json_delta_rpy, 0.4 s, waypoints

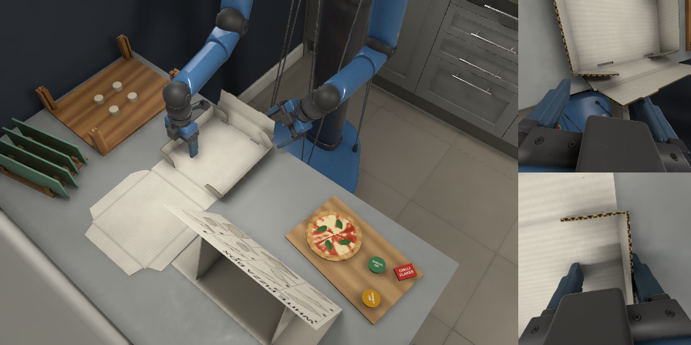R 598 -96 16, 5 -2 -100, 2 -100 2, 67. L 393 103 61, 28 -56 -78, -35 -81 47, 94. Base. Camera 1082 635 1109, -42 -37 -83, -64 76 -1

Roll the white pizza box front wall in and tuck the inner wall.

{"right": {"position": {"x": -2.8, "y": -2.2, "z": -12.2}, "rotation": {"roll": -1.4, "pitch": 0.3, "yaw": -0.1}, "grip": 0.70}, "left": {"position": {"x": 41.1, "y": -17.7, "z": 0.0}, "rotation": {"roll": -0.7, "pitch": 6.5, "yaw": -6.7}, "grip": 0.99}, "base": {"forward": -0.1, "left": 0.1, "turn_left": 0.0}}
